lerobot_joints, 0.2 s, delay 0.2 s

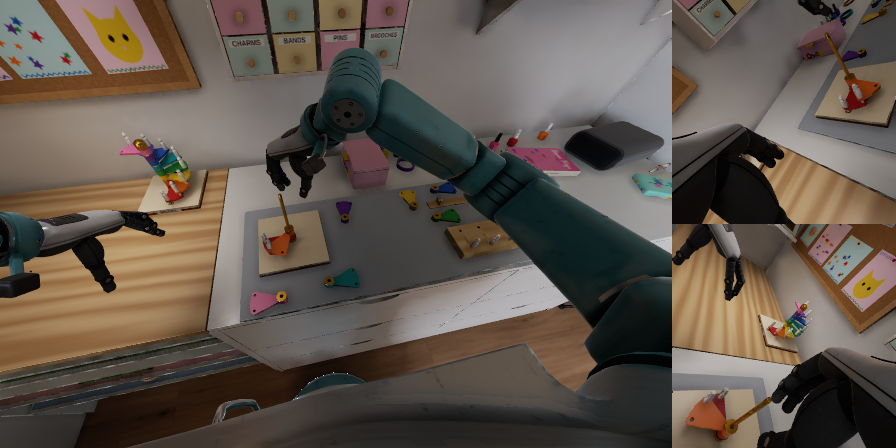R joints 73 22 -57 109 57 -85 27, 475 -3 230, 2 3 -100, 69 72 3, 32, tips 15 23 125, 24 70 126, 6 70 126. L joints 66 84 -64 130 71 -55 25, 416 304 171, 0 0 -100, -91 42 0, 96, tips 15 12 123, 21 -106 124, 4 -106 125. Torso joints 339. Base. Head -12 52. Camera 131 -16 538, 60 -13 -79, -21 -98 0
{"right_j1.pos": 73.2, "right_j2.pos": 21.6, "right_j3.pos": -56.5, "right_j4.pos": 108.9, "right_j5.pos": 57.2, "right_j6.pos": -84.5, "right_j7.pos": 27.3, "right_grip.pos": 33, "right_thumb_x.pos": 14.9, "right_thumb_y.pos": 23.4, "right_thumb_z.pos": 124.6, "right_index_x.pos": 23.9, "right_index_y.pos": 70.2, "right_index_z.pos": 126.0, "right_middle_x.pos": 6.2, "right_middle_y.pos": 70.3, "right_middle_z.pos": 125.8, "left_j1.pos": 66.3, "left_j2.pos": 84.3, "left_j3.pos": -63.9, "left_j4.pos": 130.1, "left_j5.pos": 70.8, "left_j6.pos": -55.1, "left_j7.pos": 25.1, "left_grip.pos": 100, "left_thumb_x.pos": 15.2, "left_thumb_y.pos": 12.0, "left_thumb_z.pos": 123.1, "left_index_x.pos": 21.2, "left_index_y.pos": -105.7, "left_index_z.pos": 124.2, "left_middle_x.pos": 4.1, "left_middle_y.pos": -106.2, "left_middle_z.pos": 125.3, "t1.pos": 339.5, "forward.pos": 0.0, "left.pos": 0.0, "turn_left.pos": 0.0, "pan.pos": -12.0, "tilt.pos": 51.9}

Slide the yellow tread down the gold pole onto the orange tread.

{"right_j1.pos": 74.0, "right_j2.pos": 29.1, "right_j3.pos": -55.5, "right_j4.pos": 116.2, "right_j5.pos": 47.2, "right_j6.pos": -98.7, "right_j7.pos": 54.2, "right_grip.pos": 33, "right_thumb_x.pos": 15.0, "right_thumb_y.pos": 23.2, "right_thumb_z.pos": 124.7, "right_index_x.pos": 23.9, "right_index_y.pos": 70.3, "right_index_z.pos": 126.0, "right_middle_x.pos": 6.1, "right_middle_y.pos": 70.4, "right_middle_z.pos": 125.7, "left_j1.pos": 66.4, "left_j2.pos": 84.3, "left_j3.pos": -63.8, "left_j4.pos": 130.2, "left_j5.pos": 70.9, "left_j6.pos": -55.3, "left_j7.pos": 25.1, "left_grip.pos": 100, "left_thumb_x.pos": 15.2, "left_thumb_y.pos": 12.0, "left_thumb_z.pos": 123.1, "left_index_x.pos": 21.2, "left_index_y.pos": -105.7, "left_index_z.pos": 124.2, "left_middle_x.pos": 4.1, "left_middle_y.pos": -106.2, "left_middle_z.pos": 125.3, "t1.pos": 338.6, "forward.pos": 0.1, "left.pos": 0.2, "turn_left.pos": 0.0, "pan.pos": -11.9, "tilt.pos": 51.9}
